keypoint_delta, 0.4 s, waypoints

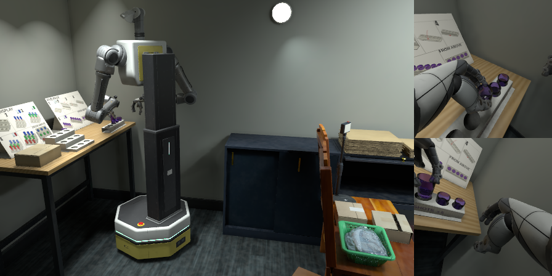R -581 555 2660, -17 98 12, -78 -21 58, 53, tips 13 16 134, 26 85 135, 7 85 135, -11 44 71. L -747 565 2532, 34 84 42, 74 3 -67, 33, tips 14 -24 134, 26 -74 136, 7 -74 135, -11 -47 60. Base. Camera 665, 0 28 96, 100 -1 0

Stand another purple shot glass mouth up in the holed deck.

R500500500503501498496499503t500501499i500500500r500500500 L501541499489500510511501490t502477494i498512497m500510497r500500500 B500500500
